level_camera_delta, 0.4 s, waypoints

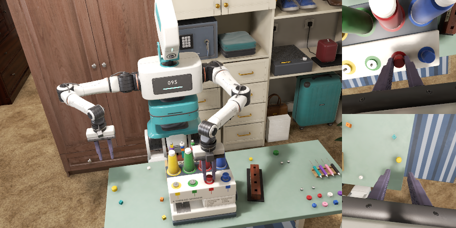R -414 1038 1284, 0 100 0, -99 0 -11, 45. L 78 1044 1100, 0 100 0, 100 0 8, 28. Base. Camera 1270, -5 54 84, 100 9 0

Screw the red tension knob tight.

R500500500500500500500 L500500499500603500491 B500500500
